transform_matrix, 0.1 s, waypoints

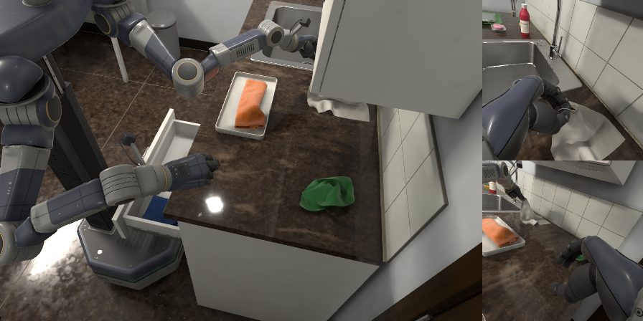R 466 -178 1073, 10 51 -85, 83 44 35, 33, tips 15 23 124, 24 70 125, 6 71 125, -10 40 66, -22 39 59. L 728 396 1061, 73 -11 -67, -17 -99 -1, 0, tips 16 -43 122, 24 -55 124, 6 -53 123, -10 -43 56, -22 -42 51. Base. Camera 658 -655 1761, -11 61 -79, 97 23 3
right matrix: -0.553 0.828 0.097 0.466 0.741 0.435 0.511 -0.178 0.380 0.355 -0.854 1.073; gripper: 0.033; thumb: 0.015 0.023 0.124; index: 0.024 0.070 0.125; middle: 0.006 0.071 0.125; ring: -0.010 0.040 0.066; little: -0.022 0.039 0.059
left matrix: 0.662 -0.169 0.730 0.728 -0.125 -0.986 -0.115 0.396 0.739 -0.015 -0.673 1.061; gripper: 0.000; thumb: 0.016 -0.043 0.122; index: 0.024 -0.055 0.124; middle: 0.006 -0.053 0.123; ring: -0.010 -0.043 0.056; little: -0.022 -0.042 0.051
base: 0.000 0.000 0.000

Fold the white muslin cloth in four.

right matrix: -0.396 0.902 0.171 0.468 0.724 0.193 0.662 -0.182 0.564 0.386 -0.730 1.081; gripper: 0.032; index: 0.024 0.071 0.125; little: -0.021 0.039 0.060
left matrix: 0.603 -0.394 0.694 0.704 -0.461 -0.882 -0.100 0.390 0.651 -0.260 -0.714 1.093; thumb: 0.017 -0.052 0.118; index: 0.023 -0.050 0.122; middle: 0.006 -0.050 0.121; little: -0.021 -0.041 0.052
